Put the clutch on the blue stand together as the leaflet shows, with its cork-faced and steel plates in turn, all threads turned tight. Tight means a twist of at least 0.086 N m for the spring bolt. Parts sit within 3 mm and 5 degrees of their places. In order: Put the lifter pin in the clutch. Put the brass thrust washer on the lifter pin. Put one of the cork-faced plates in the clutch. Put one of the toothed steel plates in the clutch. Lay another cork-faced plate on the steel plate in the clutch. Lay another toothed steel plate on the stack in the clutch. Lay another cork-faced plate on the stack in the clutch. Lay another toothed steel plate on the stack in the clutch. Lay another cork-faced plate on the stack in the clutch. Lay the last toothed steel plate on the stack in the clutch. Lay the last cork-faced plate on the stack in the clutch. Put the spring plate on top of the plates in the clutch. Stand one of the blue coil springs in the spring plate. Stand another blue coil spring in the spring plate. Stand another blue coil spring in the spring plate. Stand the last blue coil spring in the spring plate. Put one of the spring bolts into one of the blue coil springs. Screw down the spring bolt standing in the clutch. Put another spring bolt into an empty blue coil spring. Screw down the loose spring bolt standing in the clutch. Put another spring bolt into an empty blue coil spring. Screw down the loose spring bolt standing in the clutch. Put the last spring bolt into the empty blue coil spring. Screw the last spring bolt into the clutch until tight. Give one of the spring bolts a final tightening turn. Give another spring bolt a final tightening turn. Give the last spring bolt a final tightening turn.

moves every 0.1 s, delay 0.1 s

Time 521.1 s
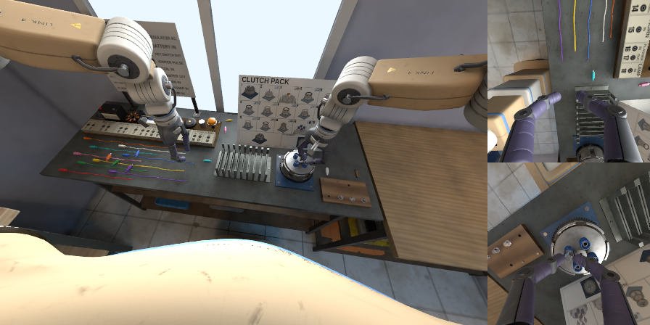C557 R562622333500600500418500557014t500485645i500515647e592526295 L454607330500600500514500599023t500520646i500480647e409515310 E508557

R501499499500441500500e495491500
R500498498500441500500e495500501
R500498499500440500500t500499500e498502501
R501499498500441500500e497502501
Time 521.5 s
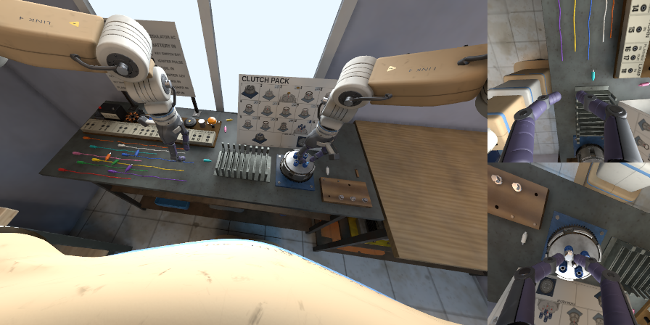C557 R562622333500600500407500463015t500484646i500515647e590523295 L454607330500600500514500599023t500520646i500480647e409515310 E508557

R501499498500441500500e498502501
R500499498500442500500e500501500
R500499499500441500500
R500499499500441500500e497502501
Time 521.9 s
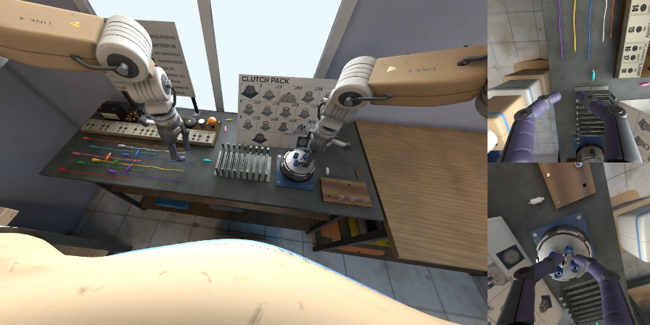C557 R562621333500600499469500405015t500483646i500515647e589521295 L454606330500600500514500599023t500520646i500480647e409515310 E508557

R500498499500441501500e500504501
R501499498500441501500e502502500
R501499498501441500500e500500500
R501498498501442500500e497502501
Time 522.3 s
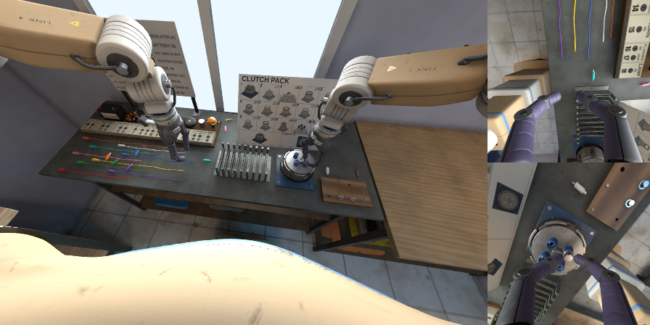C557 R562621333500600500553500415015t500483646i500515647e590522295 L454606330500600500514500599023t500520646i500480647e409515310 E508557

R500498499500442500500e498502501
R500499499500442500500
R500499498500441500500e497502501
R500498498500440501500e501502500
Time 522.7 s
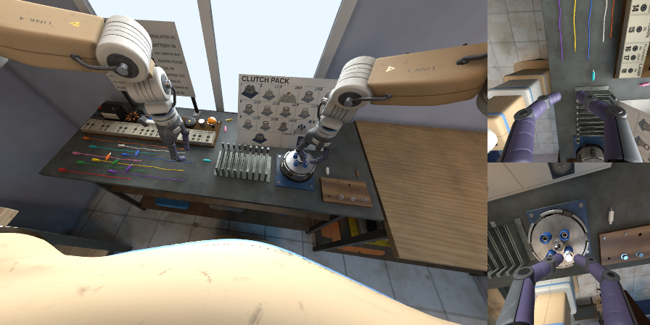C557 R562621333500600500599500485015t500483646i500515647e590522295 L454606330500600500514500599023t500520646i500480647e409515310 E508557

R501499498500445501500
R501499499501465500500
hold
R501499499500498500500
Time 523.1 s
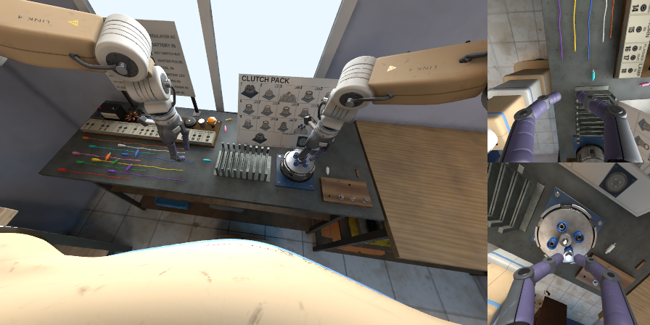C557 R562621333500600500593500538015t500483646i500515647e589520295 L454606330500600500514500599023t500520646i500480647e409515310 E508557

R501499498
hold
R500500498500499500500
R501502499500498500500t500505500i500495500
